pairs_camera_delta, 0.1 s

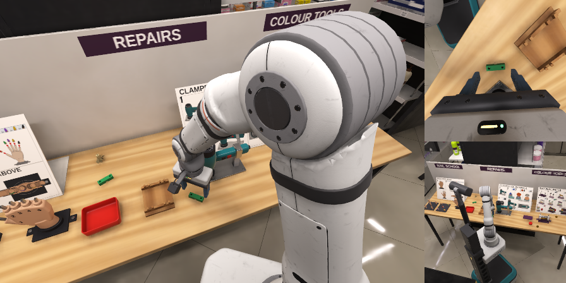R -57 161 671, 1 68 73, -93 -27 26, 70. Base. Camera 669, 0 -68 -74

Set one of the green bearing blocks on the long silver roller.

position x=+0 y=+6 z=+9 rotation rx=+0.0 ry=-0.2 rz=-0.2 | base forward=+0 left=+0 turn_left=+0.0
